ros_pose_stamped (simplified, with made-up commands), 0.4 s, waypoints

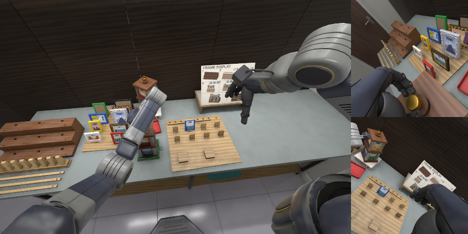R 399 -240 568, 0 0 -100, 100 0 0, 96, tips 15 -12 123, 21 106 124, 4 106 125, -13 107 122, -28 104 102. L 587 123 300, 1 0 -100, -21 -98 0, 32, tips 18 -24 124, 24 -69 125, 6 -73 125, -10 -43 56, -22 -42 51. Base. Head -7 48. Camera 112 -12 871, 66 -8 -75, -12 -99 0
right_pose: {position: {x: 0.3991, y: -0.2401, z: 0.5679}, orientation: {x: -0.707, y: -0.707, z: 0.000, w: 0.001}}
right_gripper: {position: 0.0960}
right_thumb: {thumb_x: 0.0149, thumb_y: -0.0120, thumb_z: 0.1231}
right_index: {index_x: 0.0211, index_y: 0.1056, index_z: 0.1242}
right_middle: {middle_x: 0.0039, middle_y: 0.1063, middle_z: 0.1253}
right_ring: {ring_x: -0.0125, ring_y: 0.1067, ring_z: 0.1216}
right_little: {little_x: -0.0281, little_y: 0.1044, little_z: 0.1022}
left_pose: {position: {x: 0.5870, y: 0.1230, z: 0.3001}, orientation: {x: -0.994, y: 0.107, z: -0.004, w: 0.002}}
left_gripper: {position: 0.0319}
left_thumb: {thumb_x: 0.0182, thumb_y: -0.0237, thumb_z: 0.1239}
left_index: {index_x: 0.0242, index_y: -0.0686, index_z: 0.1247}
left_middle: {middle_x: 0.0057, middle_y: -0.0727, middle_z: 0.1253}
left_ring: {ring_x: -0.0100, ring_y: -0.0432, ring_z: 0.0556}
left_little: {little_x: -0.0219, little_y: -0.0419, little_z: 0.0509}
base: {forward: 0.0000, left: 0.0000, turn_left: 0.000}
head: {pan: -0.121, tilt: 0.845}

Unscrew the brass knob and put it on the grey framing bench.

right_pose: {position: {x: 0.3999, y: -0.2404, z: 0.5676}, orientation: {x: -0.707, y: -0.707, z: 0.000, w: 0.002}}
left_pose: {position: {x: 0.5878, y: 0.1235, z: 0.2992}, orientation: {x: -0.969, y: 0.248, z: -0.003, w: 0.002}}
left_gripper: {position: 0.0148}
left_thumb: {thumb_x: 0.0152, thumb_y: -0.0299, thumb_z: 0.1227}
left_index: {index_x: 0.0242, index_y: -0.0693, index_z: 0.1248}
left_middle: {middle_x: 0.0057, middle_y: -0.0704, middle_z: 0.1252}
left_ring: {ring_x: -0.0101, ring_y: -0.0435, ring_z: 0.0554}
left_little: {little_x: -0.0212, little_y: -0.0411, little_z: 0.0509}
base: {forward: 0.0000, left: -0.0001, turn_left: 0.000}
